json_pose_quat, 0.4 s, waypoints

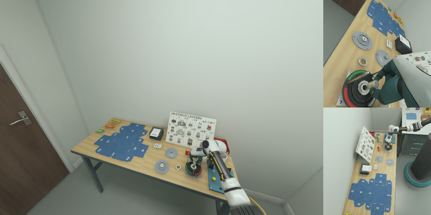R 525 -354 910, 4 -5 -100, 69 72 0, 6, tips 15 33 124, 15 62 125, 7 45 63, -10 41 57, -22 41 51. Base. Head -12 27. Camera 82 -23 1592, 87 -18 -46, -21 -98 0
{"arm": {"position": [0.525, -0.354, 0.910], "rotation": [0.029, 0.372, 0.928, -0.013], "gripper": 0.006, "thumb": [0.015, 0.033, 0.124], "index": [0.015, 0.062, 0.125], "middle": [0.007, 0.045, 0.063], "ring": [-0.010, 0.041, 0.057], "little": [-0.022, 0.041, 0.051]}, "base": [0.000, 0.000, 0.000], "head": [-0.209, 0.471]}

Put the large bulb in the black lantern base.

{"arm": {"position": [0.527, -0.353, 0.890], "rotation": [0.034, 0.372, 0.927, -0.013], "gripper": 0.000, "thumb": [0.015, 0.042, 0.122], "index": [0.016, 0.053, 0.123], "middle": [0.007, 0.045, 0.062], "ring": [-0.010, 0.043, 0.056], "little": [-0.021, 0.041, 0.051]}}
